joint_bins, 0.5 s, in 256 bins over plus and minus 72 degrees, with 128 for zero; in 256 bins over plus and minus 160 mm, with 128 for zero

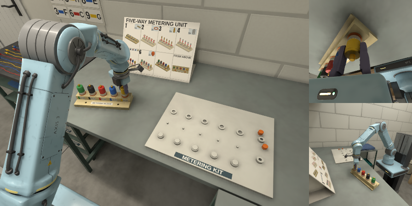R joints -3 37 10 91 -24 61 -162, 609 91 79, 1 0 -100, -33 -94 0, 29. Torso joints 446. Base. Camera 118 -313 599, 63 33 -70, 42 -91 -5

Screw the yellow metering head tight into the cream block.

110 126 104 131 147 125 220 70 128 128 128 128
